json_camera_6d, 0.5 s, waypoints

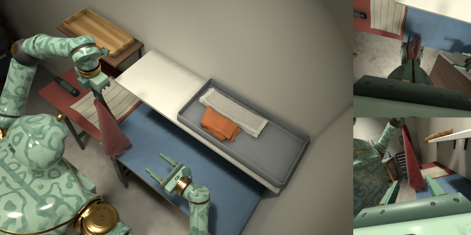R -80 175 985, -77 -53 36, 64 -63 45, 69. L -279 -81 915, -7 54 84, 78 55 -29, 3. Base. Camera 1960, 5 -54 -84
{"right": {"position": [-0.080, 0.175, 0.985], "rotation": [0.008, -0.575, -0.818, 0.640, -0.625, 0.446], "gripper": 0.069}, "left": {"position": [-0.279, -0.081, 0.915], "rotation": [0.620, -0.638, 0.457, 0.782, 0.551, -0.292], "gripper": 0.003}, "base": [0.000, 0.000, 0.000]}

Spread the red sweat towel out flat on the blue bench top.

{"right": {"position": [-0.080, 0.175, 0.985], "rotation": [0.008, -0.574, -0.819, 0.641, -0.626, 0.445], "gripper": 0.069}, "left": {"position": [-0.280, -0.086, 0.910], "rotation": [0.619, -0.639, 0.457, 0.783, 0.550, -0.290], "gripper": 0.000}, "base": [0.000, 0.000, 0.000]}
